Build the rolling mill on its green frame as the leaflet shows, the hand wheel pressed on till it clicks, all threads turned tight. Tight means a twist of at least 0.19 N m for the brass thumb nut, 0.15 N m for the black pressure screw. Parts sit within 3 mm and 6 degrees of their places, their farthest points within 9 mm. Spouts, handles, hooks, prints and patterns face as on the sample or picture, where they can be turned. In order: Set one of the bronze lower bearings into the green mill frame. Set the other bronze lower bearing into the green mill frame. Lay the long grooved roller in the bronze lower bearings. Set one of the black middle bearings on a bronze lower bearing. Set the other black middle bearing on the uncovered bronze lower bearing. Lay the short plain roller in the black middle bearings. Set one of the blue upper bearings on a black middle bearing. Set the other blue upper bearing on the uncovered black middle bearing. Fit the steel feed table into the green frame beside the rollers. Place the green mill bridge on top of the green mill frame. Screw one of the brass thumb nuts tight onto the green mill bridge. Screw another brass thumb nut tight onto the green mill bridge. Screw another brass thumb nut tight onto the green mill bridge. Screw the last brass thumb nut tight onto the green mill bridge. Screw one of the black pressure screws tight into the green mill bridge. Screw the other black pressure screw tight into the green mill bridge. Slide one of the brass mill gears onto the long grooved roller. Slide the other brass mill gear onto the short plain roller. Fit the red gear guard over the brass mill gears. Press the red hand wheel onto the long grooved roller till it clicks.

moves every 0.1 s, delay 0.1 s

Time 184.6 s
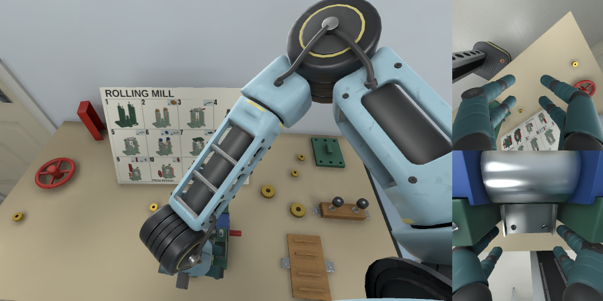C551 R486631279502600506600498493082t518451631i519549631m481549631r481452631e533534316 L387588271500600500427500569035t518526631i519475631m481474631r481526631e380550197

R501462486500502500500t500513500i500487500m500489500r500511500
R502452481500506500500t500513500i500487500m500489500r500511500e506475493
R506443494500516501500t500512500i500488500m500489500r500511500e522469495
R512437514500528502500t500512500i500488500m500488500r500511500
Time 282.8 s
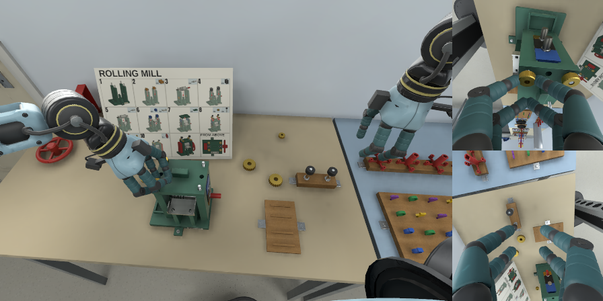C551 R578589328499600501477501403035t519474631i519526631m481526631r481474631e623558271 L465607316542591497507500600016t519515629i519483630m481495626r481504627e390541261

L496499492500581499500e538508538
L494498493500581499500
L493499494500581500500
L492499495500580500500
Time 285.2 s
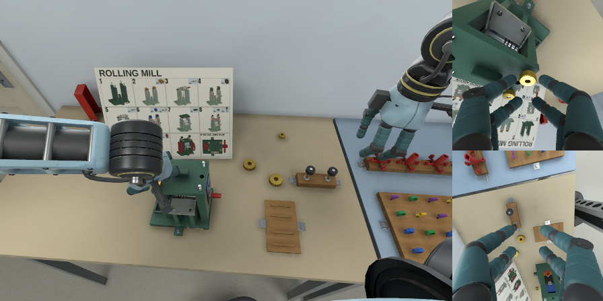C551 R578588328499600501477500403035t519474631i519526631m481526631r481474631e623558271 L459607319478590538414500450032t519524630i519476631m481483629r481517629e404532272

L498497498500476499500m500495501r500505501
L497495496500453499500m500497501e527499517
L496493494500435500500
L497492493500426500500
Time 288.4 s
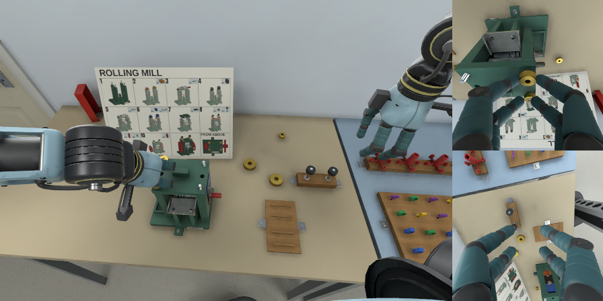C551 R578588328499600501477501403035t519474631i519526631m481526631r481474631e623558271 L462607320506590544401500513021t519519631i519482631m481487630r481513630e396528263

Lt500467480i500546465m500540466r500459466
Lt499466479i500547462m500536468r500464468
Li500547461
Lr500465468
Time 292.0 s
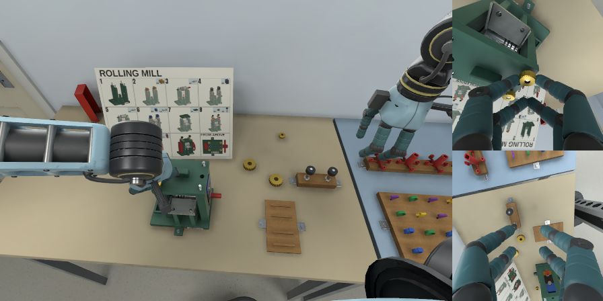C551 R578589328499600501477500403035t519474631i519526631m481526631r481474631e623558271 L460608319479590539412500452020t519518630i519482631m481494627r481507627e403534273

Lt500507501i500495500m500489502r500511502
Lm500487503r500512503
Lt499502501m500488503r500511503
L499499498500496500500i500499500m500492502r500508502
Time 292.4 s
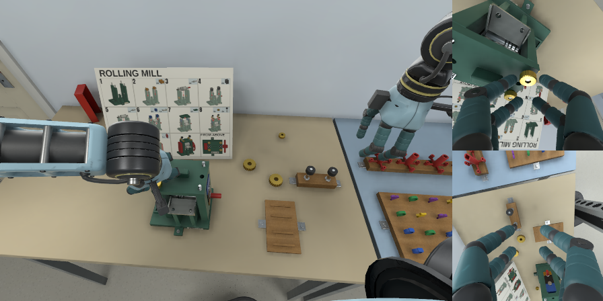C551 R578589328499600501477500403035t519474631i519526631m481526631r481474631e623558271 L460608319480590539411500454031t519524631i519477631m481483629r481517629e403534272

L497497497500476500500
L496495496500453500500m500497501
L496492495500434500500
L497492494500425500500
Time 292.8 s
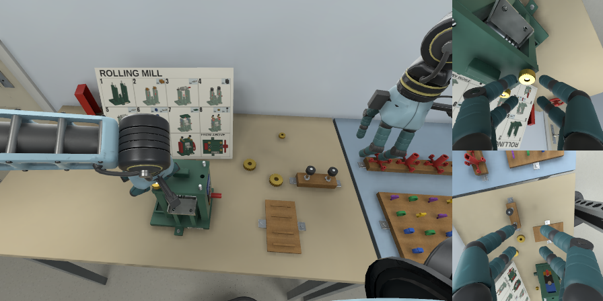C551 R578588328500600501477501403035t519474631i519526631m481526631r481474631e623558271 L459607319470590531428501430031t518524631i519476631m481478631r481523631e406534274

L498493492500422500500
L498496491500422500500e524510514
L499498490500422500500e521503510
L501499491500422501500e516501507
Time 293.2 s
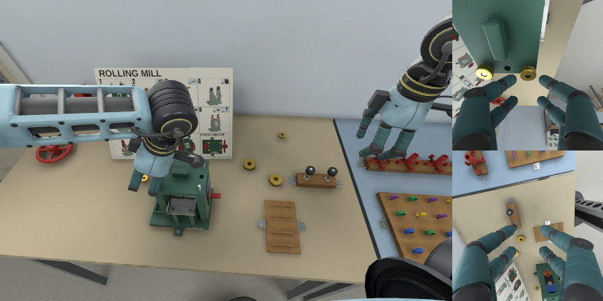C551 R578589328499600501477500403035t519474631i519526631m481526631r481474631e623558271 L458605316457590498505500400031t518524631i519476631m481477631r481523631e415537280

L503499492500421501500e508503504
L504499494500421500500e498507501
L505499495500421500500e487509496
L505499496500421500500e479508492
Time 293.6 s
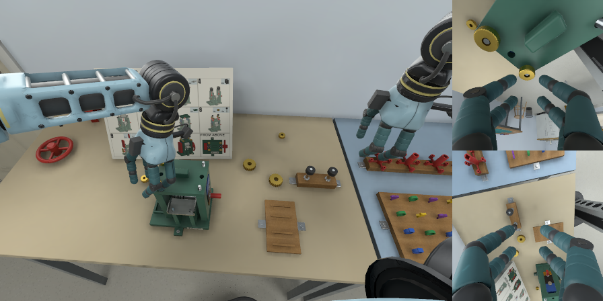C551 R578589328499600501477501403035t519474631i519526631m481526631r481474631e623558271 L459605313474590466579500439031t518524631i519476631m481477631r481523631e418538282

L505499497500421500500e472505487
L506500499500421500500e465508482
L506500500499421499500e461505477
L506499501499421499500e458502471
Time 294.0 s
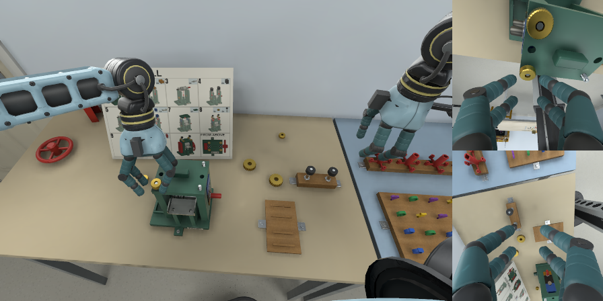C551 R578588328499600501477500403035t519474631i519526631m481526631r481474631e623558271 L462605312509591458598500521031t518524631i519476631m481477631r481523631e410540278

L504498503499421499500
L503498504500421499500
L502499505500421499500
L501499505500421498500e473482465
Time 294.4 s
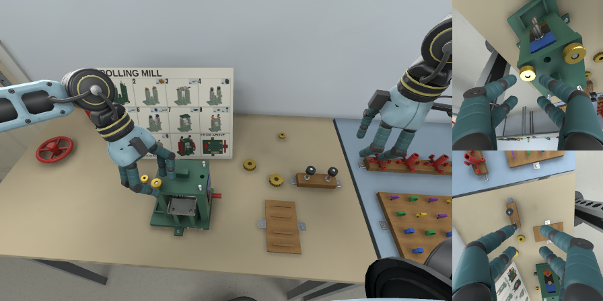C551 R578589328499600501477500403035t519474631i519526631m481526631r481474631e623558271 L465605314538591481547499588031t518524631i519476631m481477631r481523631e397539269

L500499505500421498500e482473469
L500499505500421498500
L499500504500422497500
L498503503500423497500e513468498
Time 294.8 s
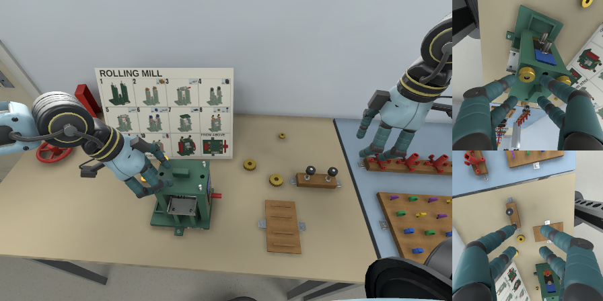C551 R578589328499600501477500403035t519474631i519526631m481526631r481474631e624558271 L465605318539591517463499593031t518524631i519476631m481477631r481523631e391532259

L496505502500423497500e515485509
L495506502501425498500t500496500i500505500m500504500r500496500e511511519
L496504502502442498500t500494499i500506499m500506499r500494499e506520519
Lt500486496i500521493m500521493r500479493
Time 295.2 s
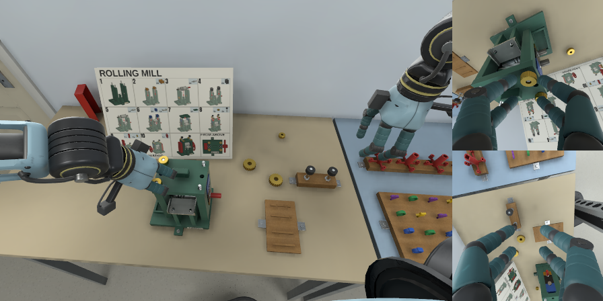C551 R578589328499600501477500403035t519474631i519526631m481526631r481474631e623558271 L463607319515591540407499537027t518522631i519478631m481478631r481521631e394525260

L498499501502484499500t500496500i500505500m500504500r500496500
Lt500502501i500498501m500502502r500499502
Lt500499500i500502500m500497502r500503502
Lt500484493i500525488m500521490r500480490
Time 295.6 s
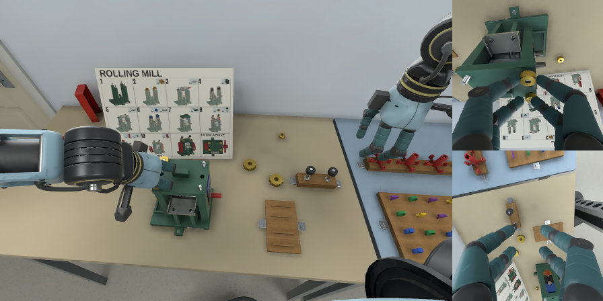C551 R578589328499600501477501403035t519474631i519526631m481526631r481474631e623558271 L462608319507590544401500516022t518519631i519482631m481486630r481514630e395530263

Lt500471484i500542472m500538472r500462473
Lt500466479i500546462m500540464r500460465
Lm500535468r500465468
Li500546461r500465468
Lr500465469
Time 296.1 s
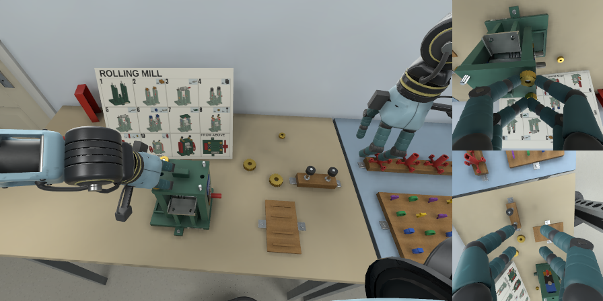C551 R578589328499600501477500403035t519474631i519526631m481526631r481474631e623558271 L462608319507590544401500516016t518516629i519484630m481496626r481505626e395530263

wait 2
L501499498500524500500
L503500497500548500500
L504500495500568500500
L504499494501575500500
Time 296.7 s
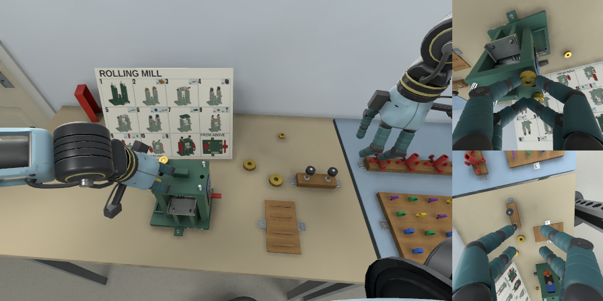C551 R578589328499600501477500403035t519474631i519526631m481526631r481474631e623558271 L463608319519590539410500544016t518516629i519484630m481496626r481505626e392531260

L503499494501578500500
L502499493501579499500
L501499492501580499500
L500499492501581498500
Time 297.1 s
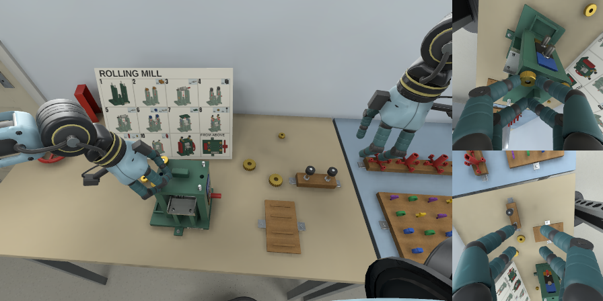C551 R578589328499600501477501403035t519474631i519526631m481526631r481474631e623558271 L465608317541591512473500596016t518516629i519484630m481496626r481505626e388537258

L498499492500581498500
L497499492500581499500e534513537
L496499493500581499500e540508538
L495499493500580499500e542504535
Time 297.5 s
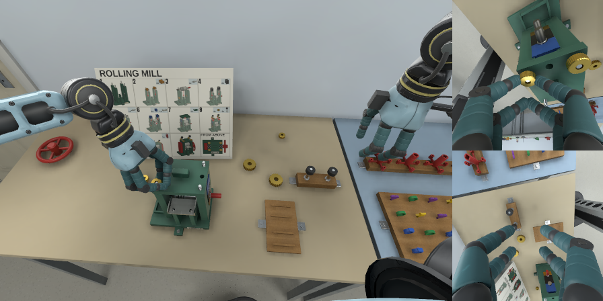C551 R578589328500600501477501403035t519474631i519526631m481526631r481474631e623558271 L464608314536590476557500582016t518516629i519484630m481496626r481505626e395544268

L494499495500580500500e544501532
L493499496500580500500e542499527
L493499497500580501500e539497522
L493499499500580501500e534494517
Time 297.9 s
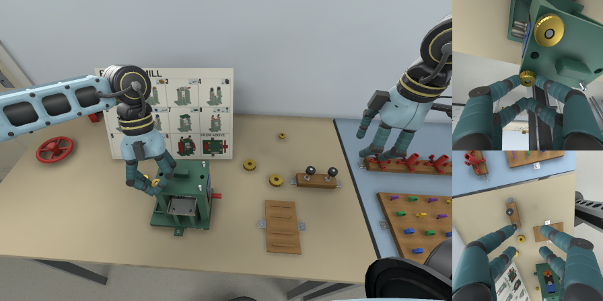C551 R578589328500600501477500403035t519474631i519526631m481526631r481474631e623558271 L462608312505590457600499510016t518516629i519484630m481496626r481505626e408545278

L493499501500580501500
L494499502500580501500
L495499503500580501500
L496499504500580501500
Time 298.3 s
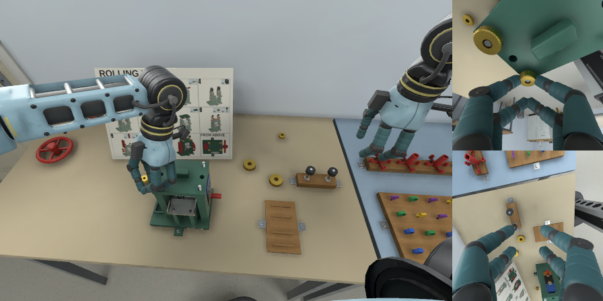C551 R578589328499600501477500403035t519474631i519526631m481526631r481474631e623558270 L459608313470590469572500430016t518516629i519484630m481496626r481505626e416543282

L497499505500580501500
L498499505500580501500e487483491
L500499505500580501500
L501499505500580501500
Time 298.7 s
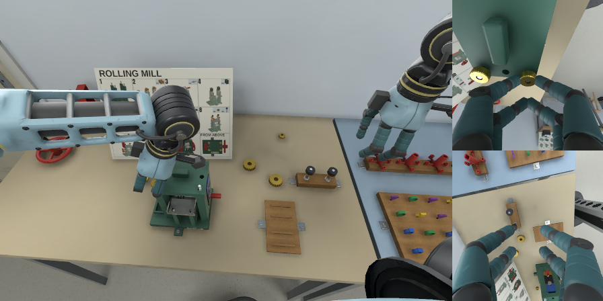C551 R578589328499600501477500403035t519474631i519526631m481526631r481474631e623558271 L458608316457590504492501400016t518516629i519484630m481496626r481505626e416539281

L503499504500580501500
L504499503500576501500t500475487i500539473m500529478r500471478
L503499501500556501500t500491497i500515494m500511494r500489494
Lt500501500i500499500m500499500r500501500
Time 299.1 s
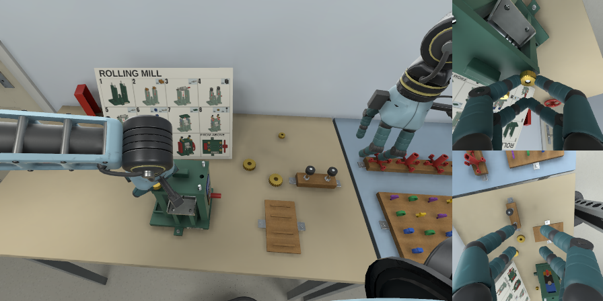C551 R578589328499600501477500403035t519474631i519526631m481526631r481474631e623558271 L459608319474590536420501440016t518516629i519484630m481495627r481505626e406535275

Lt500503500i500497500m500497500r500503500
L500499499500504500500t500505500i500496500m500496500r500504500
Lr500503500
Lt500502500m500496500r500504500
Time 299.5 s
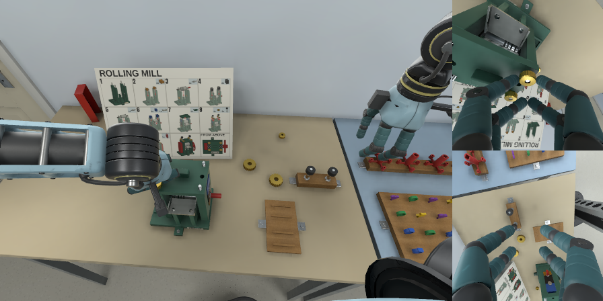C551 R578589328499600501477500403035t519474631i519526631m481526631r481474631e623558271 L460608319481590540410500456024t518520629i519480631m481492627r481509627e402534272

Lt500500501i500498500m500490502r500509502
L499499499500496500500t500501501m500489503r500511503
L497497498500476500500m500490503r500510503
L496495496500453499500i500499500m500493502r500507502
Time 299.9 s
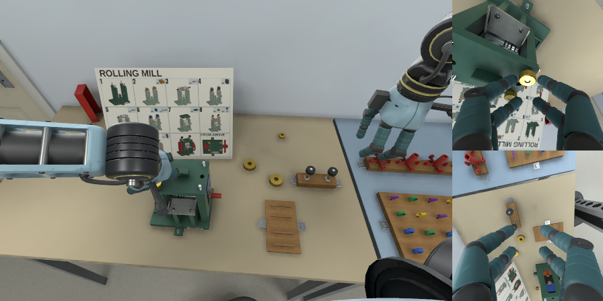C551 R578589328499600501477500403035t519474631i519526631m481526631r481474631e623558271 L460608319480590539411500454028t518522630i519478631m481483629r481517629e402534272

L496493495500434499500t500501500
L497492493500425500500t500501501m500497501r500503501
L498493492500422500500e532507519
L498496491500422500500e526509515
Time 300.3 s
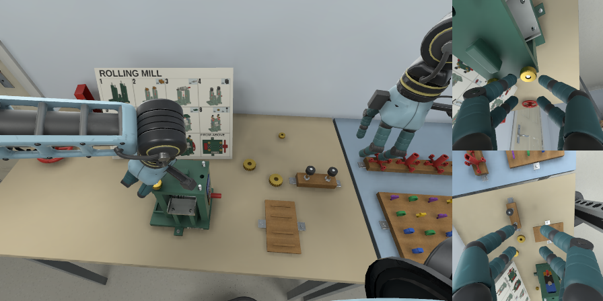C551 R578589328499600501477500403035t519474631i519526631m481526631r481474631e623558271 L458606318461590518461501408030t518523631i519477631m481477631r481523631e410535278

L499498491500422500500e521506511
L501499491500421500500e515503507
L502500492500421500500e508503504
L504499493500421500500
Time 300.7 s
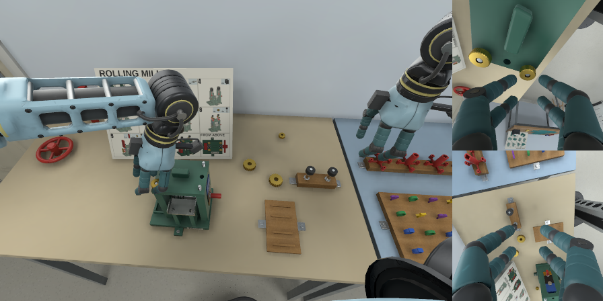C551 R578589328500600501477501403035t519474631i519526631m481526631r481474631e623558271 L458605314462590481544500410030t518523631i519477631m481477631r481523631e418537282

L505499494500421500500
L505499496499421500500
L505499497499421500500
L505499499499421499500
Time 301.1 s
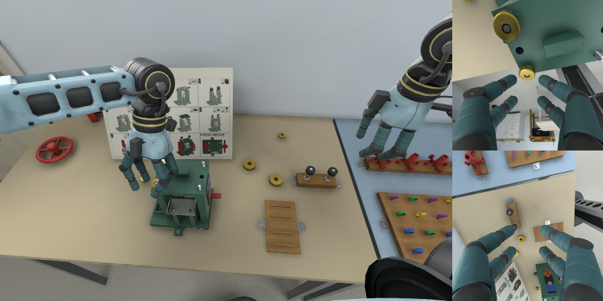C551 R578589328499600501477500403035t519474631i519526631m481526631r481474631e623558271 L460605312490590458597500476030t518523631i519477631m481477631r481523631e415539281

L506499500500421499500
L506499501500421499500
L505499502499421499500
L503499504499421499500
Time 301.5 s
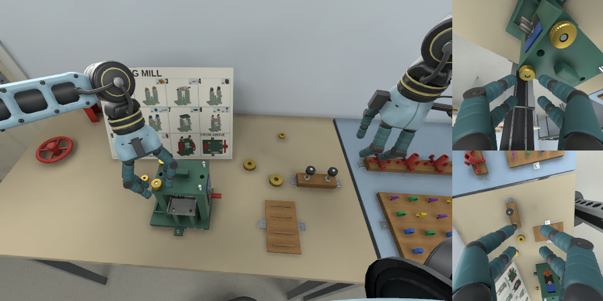C551 R578589328499600501477500403035t519474631i519526631m481526631r481474631e623558271 L464605313525590466581499558030t518523631i519477631m481477631r481523631e404541274

L502499505499420499500e467487464
L501499505499420499500e473480465
L500498505500421498500e482473469
L500499505500421498500
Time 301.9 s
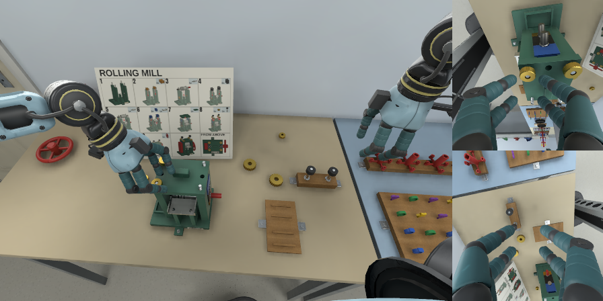C551 R578588328499600501477500403035t519474631i519526631m481526631r481474631e624558271 L465605316542591498507499600030t518523631i519477631m481477631r481523631e393537263

L499501504500422498500
L498503503500423498500e511469497
L496505502500423498500e512486508
L495506502501425498500t500494499i500504500m500505500r500496500e511507518
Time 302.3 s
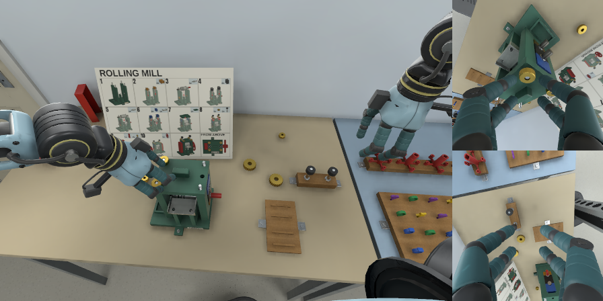C551 R578588328499600501477500403035t519474631i519526631m481526631r481474631e623558271 L464606318530591530430499571030t518523631i519477631m481477631r481523631e392526258

L496504503502442498500i500510500m500511500r500489500e508513518
L497501502503465498500t500494500
Lt500501500i500504500m500505500r500495500
Lt500495499i500507498m500506498r500494498
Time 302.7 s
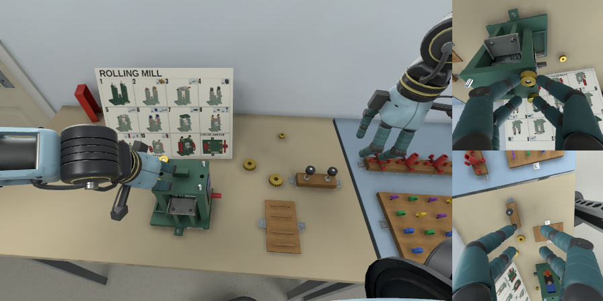C551 R578589328499600501477500403035t519474631i519526631m481526631r481474631e623558271 L462608319509590543402500521020t518519631i519483631m481485631r481515631e395528262

L499500500t500481492i500528486m500525486r500475486
Lt500469483i500543469m500540470r500460470
Lt500466478i500547460m500539465r500461465
Lt500466478i500548459m500536467r500464467
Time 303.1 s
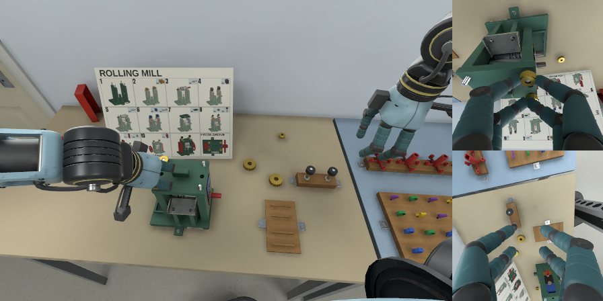C551 R578589328499600501477500403035t519474631i519526631m481526631r481474631e623558271 L462608319508590544402500518016t518516630i519484631m481495627r481505626e395529263

Lm500536468r500464468
Lt500467479
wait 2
L501500498500521500500
L503500497500543501500
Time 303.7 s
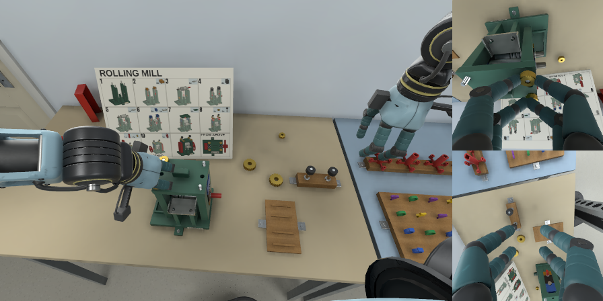C551 R578588328499600501477500403035t519474631i519526631m481526631r481474631e623558271 L462608319509590544402500519016t518516630i519484631m481495627r481504626e395529263

L504500496500560501500
L504499495501567500500
L504499494501570500500
L503499494501571499500
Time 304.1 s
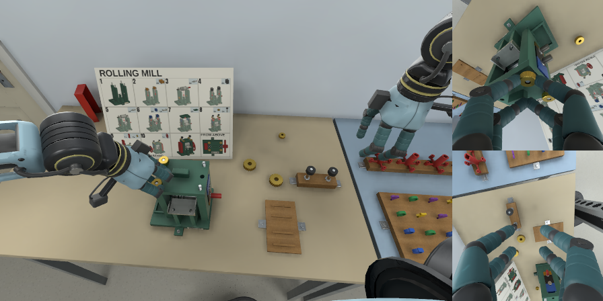C551 R578589328499600501477500403035t519474631i519526631m481526631r481474631e623558271 L464608318531590529431500572016t518516630i519484631m481495627r481504626e390532258

L502499493501572499500
L501499493501572499500
L500499492501572498500
L499499492501572498500e525515531
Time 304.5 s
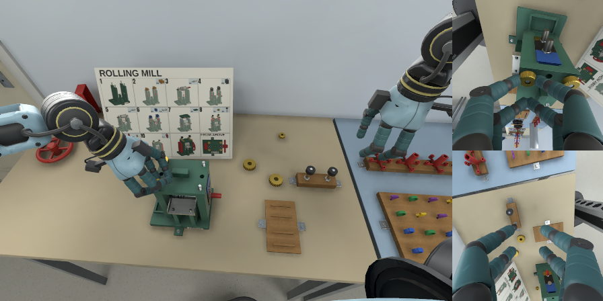C551 R578588328499600501477501403035t519474631i519526631m481526631r481474631e623558271 L465608316543590499501501600016t518516630i519484631m481495627r481504626e390540261

L498500492501572499500e531509533
L497500493501572499500e535506533
L496499493501571499500e538503532
L495499494500571499500
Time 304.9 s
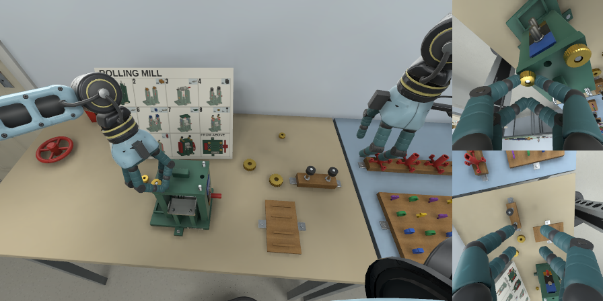C551 R578589328500600501477500403035t519474631i519526631m481526631r481474631e623558270 L464608313530590469572500570016t518516630i519484631m481495627r481504626e398544270

L494500496500571500500
L494500497500568500500
L495499497501550500500
L497499498501529500500
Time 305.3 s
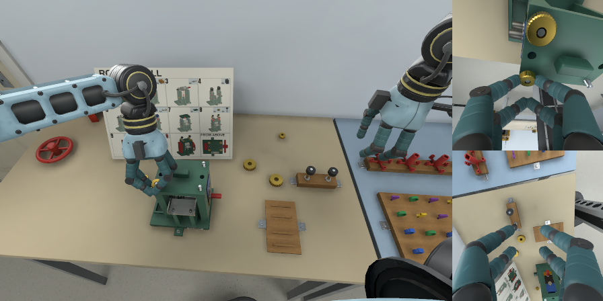C551 R578589328500600501477500403035t518474631i519526631m481526631r481474631e623558270 L461608312501590456600500502016t518516630i519484631m481495627r481504626e410544278

Lt500468480i500548458
hold
hold
hold
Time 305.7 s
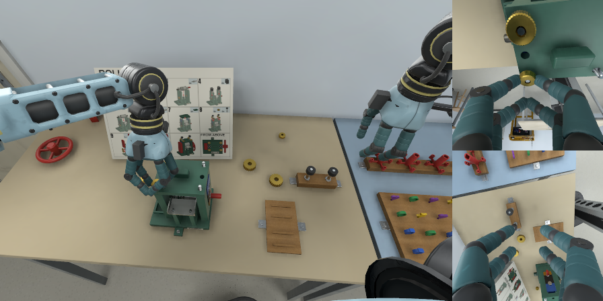C551 R578588328500600501477500403035t519474631i519526631m481526631r481474631e623558270 L461608312494590457599500485016t519516630i519484631m481495627r481504626e413544280

L498500498501510500500
L498500498501519500500
L497500498501527500500
L497500499501530500500
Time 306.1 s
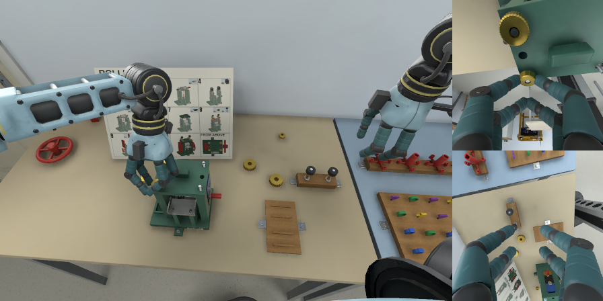C551 R578588328499600501477500403035t519474631i519526631m481526631r481474631e623558270 L461608312489590458596500474016t519516630i519484631m481495627r481504626e414544281

L497499499500532500500
L497499499500532500500
L497500499501532500500
L497500500501532500500
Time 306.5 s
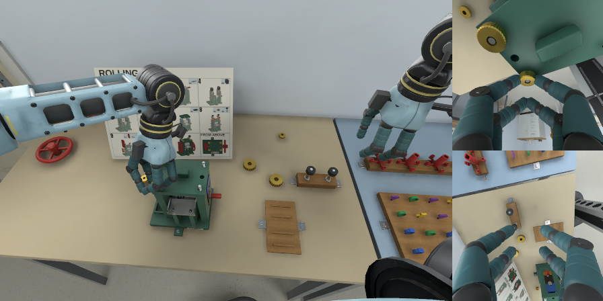C551 R578589328499600501477500403035t519474631i519526631m481526631r481474631e623558270 L459608313475590464582500443016t519516630i519484631m481495627r481504626e417543282

L497500500501532500500
L497500500501532500500
L497500500501532500500e503491500
L498499501500532500500
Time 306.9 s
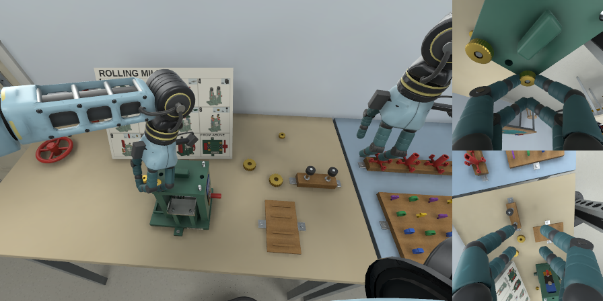C551 R578589328499600501477500403035t519474631i519526631m481526631r481474631e623558270 L458608314464590475558500418016t519516629i519484631m481495627r481504626e418542282

L498499501500532500500
L498499501500533500500
L498499501501533500500
L499500501501532500500
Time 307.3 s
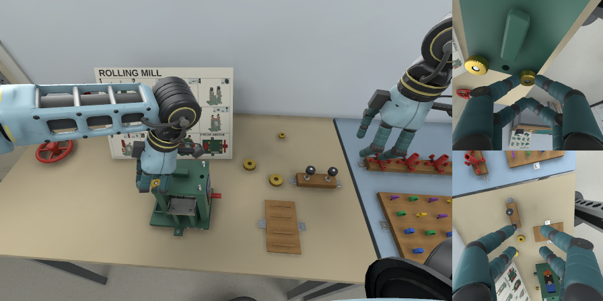C551 R578588328499600501477500403035t519474631i519526631m481526631r481474631e623558271 L458608315458590489526500404016t519516629i519484631m481495627r481504626e418539282

L499500501500526500500t499468482i500548457
L499499500500520500500
L499500499500499500500
hold
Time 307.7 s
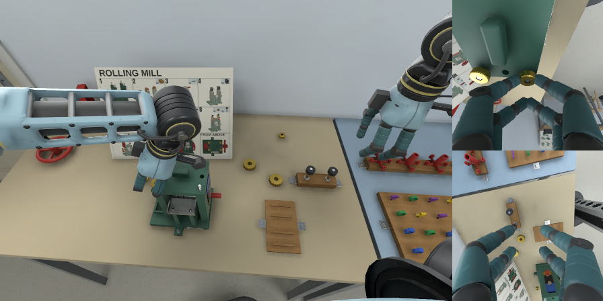C551 R578588328499600501477500403035t519474631i519526631m481526631r481474631e623558271 L458608316456590500500501400016t520515629i519484631m481495627r481504626e416538281

hold
hold
hold
Lt499472485i501545465m500532474r500468474
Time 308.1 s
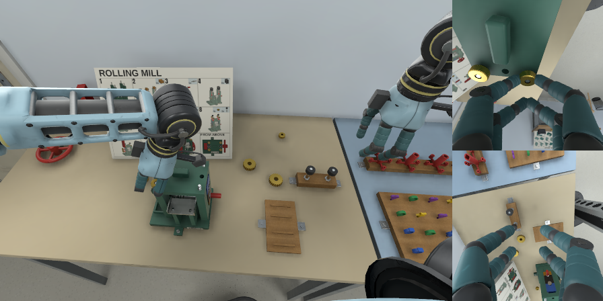C551 R578588328499600501477500403035t519474631i519526631m481526631r481474631e623558271 L458608316456590497508501400016t520516629i519484631m481495627r481505627e417538282

Lt499488495i501522489m500515491r500485491
Lt500501500i500499500m500499500r500501500
Lt500503500i500497500m500497500r500503500
Lt500504500i500496500m500496500r500504500
Lt499508501i500493500m500488502r500512502
Lt499509501m500486503r500514503
Lt499504501i500496500m500487503r500513503
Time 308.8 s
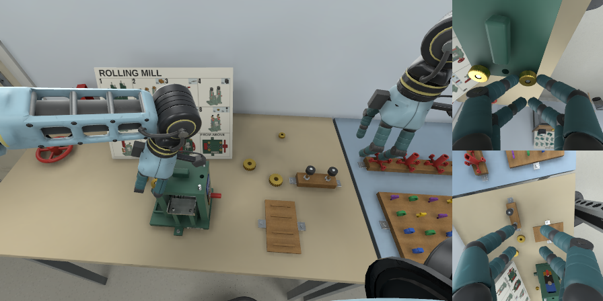C551 R578588328499600501477500403035t519474631i519526631m481526631r481474631e623558271 L458608316456590497508501400026t520521630i519479631m481489628r481510627e417538282

Lr500509502
Lm500495501
Lr500503501
Lr500502501
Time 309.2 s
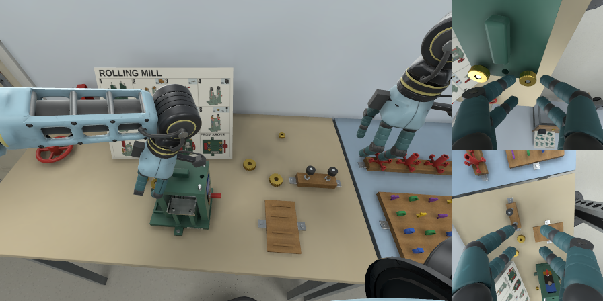C551 R578588328499600501477500403035t519474631i519526631m481526631r481474631e623558271 L458608316456590497508501400034t519525631i519475631m481477631r481523630e417538282

hold
Lr500501500
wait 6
L499497498500487500500
L499496497500474499500
L499498496499464499500
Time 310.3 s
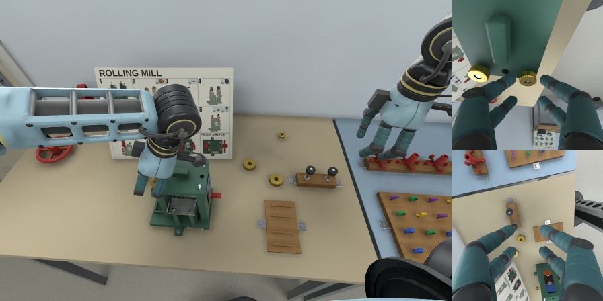C551 R578588328499600501477500403035t519474631i519526631m481526631r481474631e623558271 L458608316456590496510501401034t519525631i519475631m481476631r481525631e417538282

L500502496499463500500
L500503496499472500500
hold
hold
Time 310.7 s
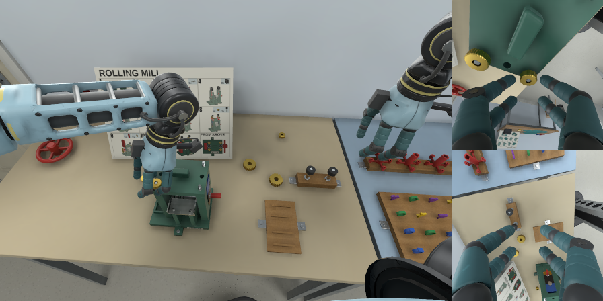C551 R578588328499600501477500403035t518474631i519526631m481526631r481474631e623558271 L458608314461590480546500411034t519525631i519475631m481476631r481525631e418541282

hold
hold
L499500499
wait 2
L500499499501500500500t500495500i500506500m500505500r500494500
